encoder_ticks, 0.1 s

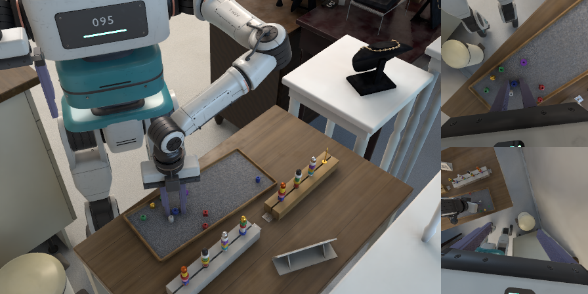R joints 142 36 -114 89 -50 101 -132, 425 -200 384, 0 0 -100, 0 -100 0, 128. L joints 92 22 -110 95 -90 71 -113, 443 73 17, 0 1 -100, 12 99 1, 27. Torso joints 389. Camera 1153 -35 966, -66 21 -72, 30 95 0
3661,2455,754,3058,1481,3193,546,128,3089,2294,801,3134,1020,2859,757,27,389

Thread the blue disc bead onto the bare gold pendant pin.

3661,2455,754,3058,1481,3193,546,128,3089,2294,801,3134,1021,2859,757,11,389
